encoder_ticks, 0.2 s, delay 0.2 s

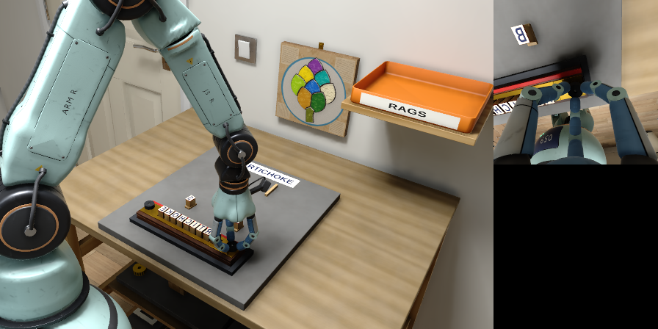R joints 48 19 130 14 26 96, 228 -272 74, 0 0 -100, -91 -42 0, 20, tips 0 -19 146, 15 8 146, -16 8 146. Torso joints 272. Base. Camera -491 -450 739, 83 18 -53, 23 -97 4
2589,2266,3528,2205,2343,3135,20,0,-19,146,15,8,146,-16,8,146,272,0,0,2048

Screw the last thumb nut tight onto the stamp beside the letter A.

2591,2269,3527,2210,2342,3723,5,0,-15,145,11,6,143,-11,6,144,272,0,0,2048
